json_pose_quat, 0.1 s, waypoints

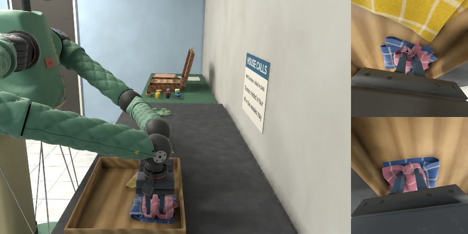R 664 -624 880, -2 10 -99, -100 -3 2, 28. L 661 -541 881, 0 -38 -92, 100 3 -2, 16. Base. Camera 720 -1458 1431, 0 96 -29, 100 0 2
{"right": {"position": [0.664, -0.624, 0.880], "rotation": [0.029, -0.718, 0.694, 0.044], "gripper": 0.028}, "left": {"position": [0.661, -0.541, 0.881], "rotation": [0.134, 0.681, 0.705, -0.142], "gripper": 0.016}, "base": [0.000, 0.000, 0.000]}

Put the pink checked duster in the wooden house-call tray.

{"right": {"position": [0.659, -0.624, 0.879], "rotation": [0.029, -0.718, 0.694, 0.040], "gripper": 0.022}, "left": {"position": [0.657, -0.540, 0.881], "rotation": [0.134, 0.682, 0.705, -0.137], "gripper": 0.028}, "base": [0.000, 0.000, -0.001]}
